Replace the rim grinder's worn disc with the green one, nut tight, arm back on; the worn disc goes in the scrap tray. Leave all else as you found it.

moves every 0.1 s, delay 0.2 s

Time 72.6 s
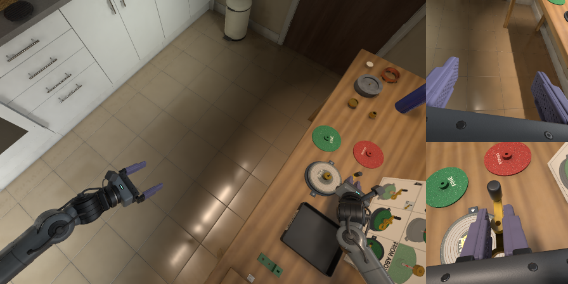C568 R638700290556558559573500431019e608627180 L445677293566550556566496425094e366605197

R521535480500510500500
R513534487500508500500
R508530493500507500500
R504524497
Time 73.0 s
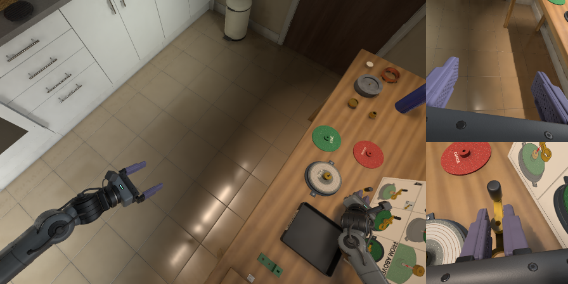C568 R651713279565558549561500421019e604630181 L445677293566550556566496425094e366605197

R501517499500501500523
R500509499
hold
hold
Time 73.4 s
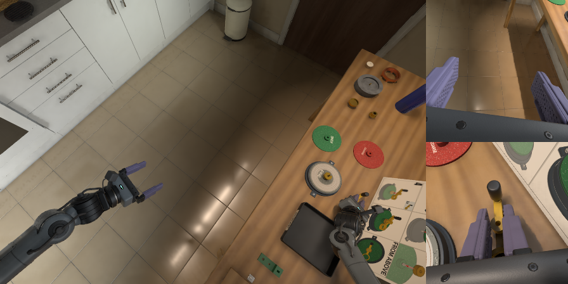C568 R653724277568558545556500417019e600635187 L445677293566550556566496425094e366605197

hold
hold
hold
hold
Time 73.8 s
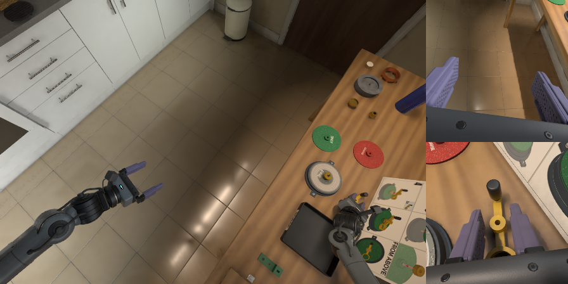C568 R653724277568558545556500417041e600635187 L445678293566550556566496425094e366605197

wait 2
R500492500
R499484501499500501500
R496481504496501506500e506491488
R491480508493501512500e508490489
